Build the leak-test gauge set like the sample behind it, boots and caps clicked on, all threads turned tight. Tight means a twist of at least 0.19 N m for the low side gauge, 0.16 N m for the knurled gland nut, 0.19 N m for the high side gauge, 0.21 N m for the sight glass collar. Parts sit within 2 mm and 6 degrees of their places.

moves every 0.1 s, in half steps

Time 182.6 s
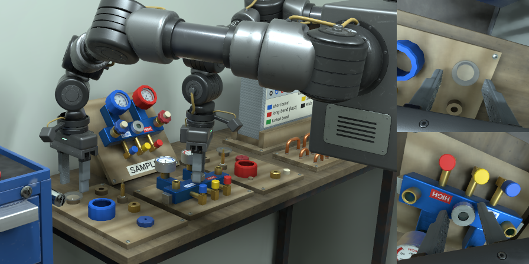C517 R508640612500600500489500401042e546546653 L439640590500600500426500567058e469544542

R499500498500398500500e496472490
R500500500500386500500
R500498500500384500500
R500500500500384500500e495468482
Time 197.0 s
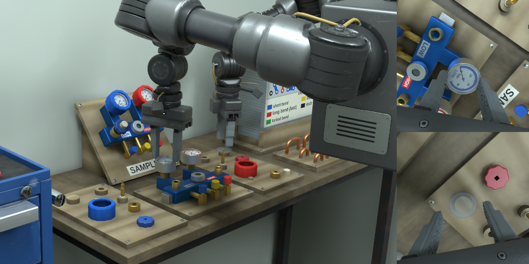C517 R527639682500600500530500405057e580541692 L489630615501600500410501543044e480537560

hold
R502510499
R502520499 L500498500501500502512
R500526500
R500522500 L500500500500500500500
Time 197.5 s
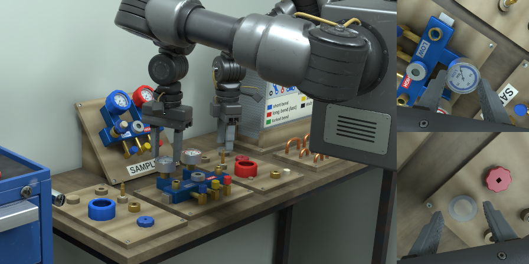C517 R527643682500600500530500405057e580543692 L489630615500600500410500543053e480537559

R500516500
R500508500
hold
hold
R500500500500500500482
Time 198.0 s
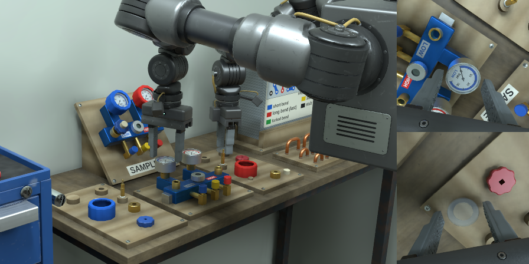C517 R527645682500600500530500405057e579545691 L489630615500600500410500543056e480537559

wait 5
R500498500500500500495
hold
hold
hold
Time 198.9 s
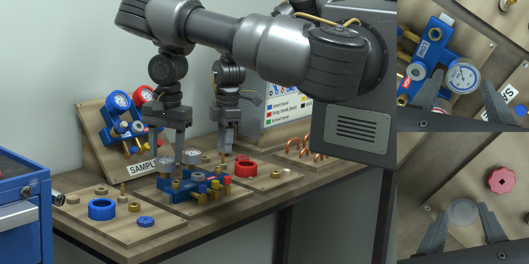C517 R527645682500600500530500405043e579545691 L489630615500600500410500543056e480537559

R501488497 L499488498
R498474494 L497476495
R489462476 L486474478500496500500
R481460455e476474482 L470484457500492500503
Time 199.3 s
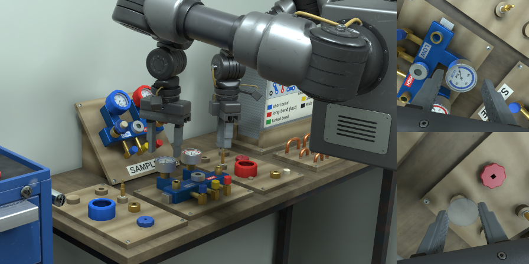C517 R526640679500600500530500405043e579542691 L487626612500600500409500541056e479534557

R471462433e467470474 L454496439500492500500
R462464418 L445506428500492500507
R460468412 L443514425500492500500
R460470412 L444518427500492500504e469506432
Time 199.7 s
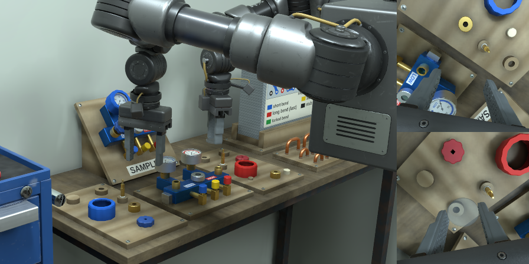C517 R518632663500600501530501405043e571537684 L476627598500600500407500536067e471534544

R462474410 L446522427500492500500e473504432
R462476410 L446522427500492500504
R461480409 L446524427500492500500
R460482412e450490440 L446526430500492500500
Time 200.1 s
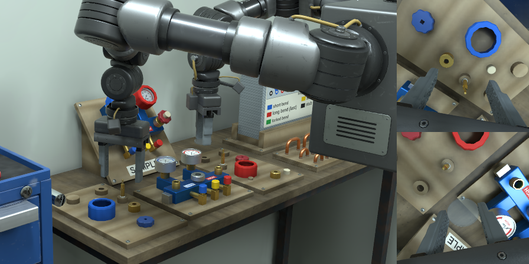C517 R510628644500600500530500405043e560536674 L465632583500600500405500530071e466536529

R465488423e457490444 L454528439500492500500
R471492436 L464526452498492501500
R480500454 L477522467498492501500
R487502473 L484514482
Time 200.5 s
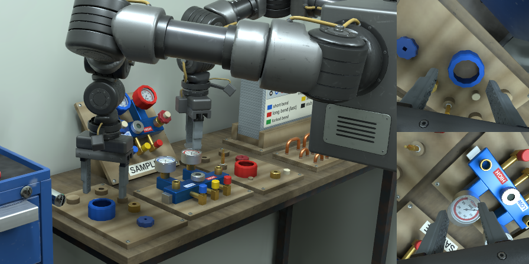C517 R505627632500600500530500405043e552535663 L458637574500600500403500525071e464540521

R494504487 L493508493500498500500
hold
hold
hold
R501506502
